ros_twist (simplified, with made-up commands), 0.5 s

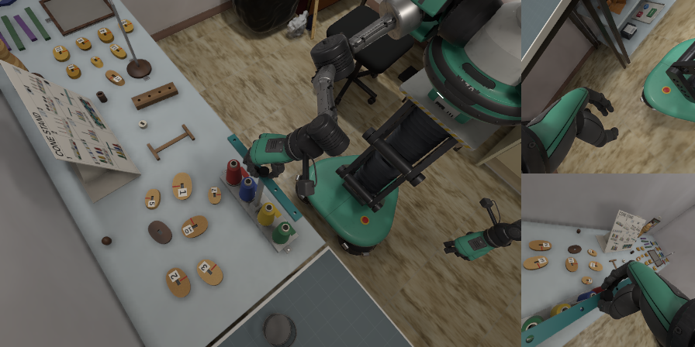R 614 -154 1060, -1 0 -100, 62 -79 0, 21, tips 16 26 125, 23 61 126, 7 63 126, -10 43 56, -22 41 51. L 118 364 716, -33 8 -94, -91 24 33, 30, tips 15 -24 124, 24 -69 125, 7 -69 126, -10 -40 66, -22 -39 59. Base. Camera 835 40 1698, -31 -28 -91, -78 62 7

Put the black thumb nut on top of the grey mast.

right_twist: {linear: {x: 0.000, y: 0.000, z: 0.001}, angular: {x: 0.00, y: 0.00, z: 0.00}}
right_gripper: {position: 0.033}
right_thumb: {thumb_x: -0.002, thumb_y: -0.011, thumb_z: -0.002}
right_index: {index_x: 0.000, index_y: 0.018, index_z: -0.002}
right_middle: {middle_x: -0.002, middle_y: 0.017, middle_z: -0.003}
right_ring: {ring_x: 0.001, ring_y: -0.002, ring_z: 0.011}
right_little: {little_x: -0.001, little_y: 0.000, little_z: 0.006}
left_twist: {linear: {x: 0.000, y: 0.000, z: 0.000}, angular: {x: 0.00, y: 0.00, z: 0.00}}
left_gripper: {position: 0.031}
left_thumb: {thumb_x: 0.000, thumb_y: 0.000, thumb_z: 0.000}
left_index: {index_x: 0.000, index_y: 0.000, index_z: 0.000}
left_middle: {middle_x: 0.000, middle_y: 0.000, middle_z: 0.000}
left_ring: {ring_x: 0.000, ring_y: 0.000, ring_z: 0.000}
left_little: {little_x: 0.000, little_y: 0.000, little_z: 0.000}
cmd_vel: {linear: {x: 0.000, y: 0.000}, angular: {z: 0.000}}
